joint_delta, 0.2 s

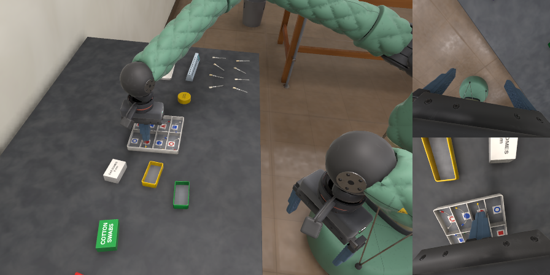R joints -62 134 47 77 114 -73 -33, 910 -474 34, 0 0 -100, 81 -59 0, 0. L joints 104 30 -89 95 102 -97 66, 789 44 186, 0 0 -100, 0 -100 0, 110. Torso joints 520. Camera 1123 148 721, -39 -56 -73, -84 53 4

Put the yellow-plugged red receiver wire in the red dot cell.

R499497498509496507506500 L500500500501500500501500
